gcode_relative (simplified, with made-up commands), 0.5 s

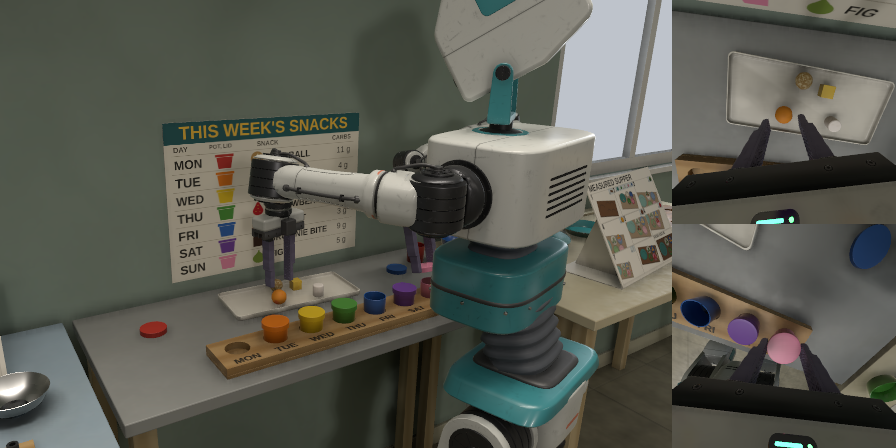R 322 -175 98, -26 0 -97, 0 -100 0, 58. L 562 97 72, -1 0 -100, 0 -100 0, 51. Base. Camera -425 1019 633, 63 -72 -30, -75 -66 2

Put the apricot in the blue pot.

T1 G91 G1 X-5.4 Y-0.8 Z-4.3 A0.0 B0.0 C0.0 S48.1
T2 G91 G1 X1.9 Y0.0 Z-6.0
